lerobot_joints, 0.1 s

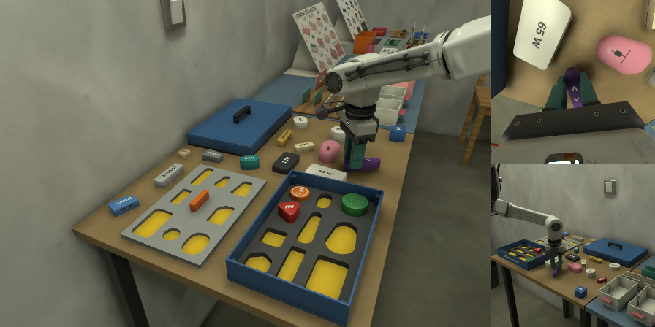R joints -73 74 114 89 -73 -67 118, 728 186 34, 0 0 -100, 63 -77 0, 28. Torso joints 533. Base. Camera 553 942 488, 47 -71 -52, -85 -53 -5
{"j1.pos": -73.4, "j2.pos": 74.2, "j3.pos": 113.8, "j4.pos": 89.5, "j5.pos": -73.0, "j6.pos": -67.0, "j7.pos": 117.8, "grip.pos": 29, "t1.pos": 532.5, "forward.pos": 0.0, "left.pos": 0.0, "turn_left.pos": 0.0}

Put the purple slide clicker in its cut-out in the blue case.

{"j1.pos": -76.2, "j2.pos": 77.1, "j3.pos": 111.1, "j4.pos": 90.4, "j5.pos": -76.1, "j6.pos": -69.6, "j7.pos": 116.7, "grip.pos": 19, "t1.pos": 532.7, "forward.pos": 0.0, "left.pos": 0.0, "turn_left.pos": 0.0}
